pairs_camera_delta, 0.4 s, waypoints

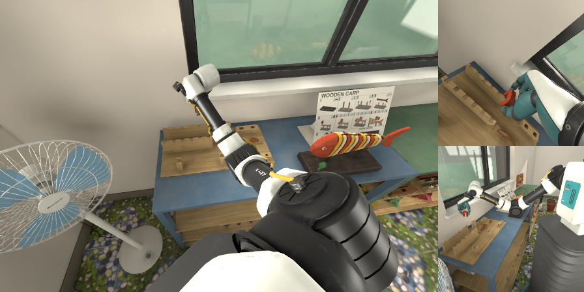R -99 -171 786, -3 66 75, -37 -70 61, 23, tips 15 19 124, 15 69 125, 7 45 63, -10 42 56, -22 42 51. Base. Head -43 49. Camera 740, 0 -65 -76

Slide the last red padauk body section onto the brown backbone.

position x=+81 y=-23 z=+19 rotation rx=-0.1 ry=-8.3 rz=-9.1 grip=-15 thumb thumb_x=+1 thumb_y=+11 thumb_z=-2 index index_x=+1 index_y=-11 index_z=-3 middle middle_x=+0 middle_y=+0 middle_z=+0 ring ring_x=+0 ring_y=+0 ring_z=+0 little little_x=+0 little_y=+0 little_z=+0 | base forward=+0 left=+0 turn_left=+0.0
